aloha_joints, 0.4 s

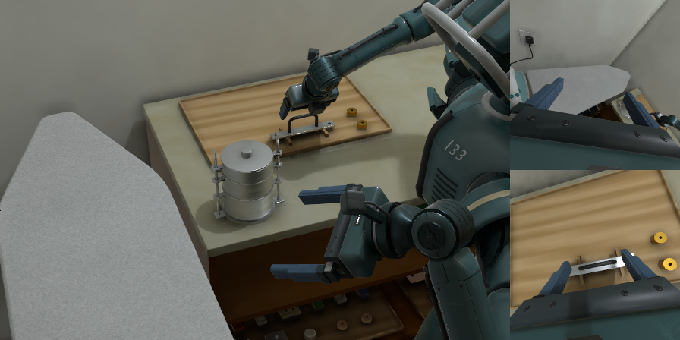R joints 104 91 -127 112 43 -73 -78, 378 -559 77, 24 -54 -81, -91 -41 0, 92. L joints 14 71 45 135 -85 82 39, 362 312 450, 84 -37 -40, -27 -92 28, 110. Torso joints 430. Base. Camera 333 1161 1199, 8 -79 -60, -100 -8 -2
[0.253, 1.247, 0.778, 2.364, -1.484, 1.434, 0.677, 1.00, 1.822, 1.585, -2.222, 1.958, 0.743, -1.268, -1.359, 0.84, 0.430, 0.000, 0.000, 0.000]

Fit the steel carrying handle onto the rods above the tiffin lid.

[0.252, 1.247, 0.778, 2.364, -1.484, 1.434, 0.676, 1.00, 1.749, 1.530, -2.262, 1.915, 0.701, -1.191, -1.267, 0.84, 0.430, 0.000, 0.000, 0.000]
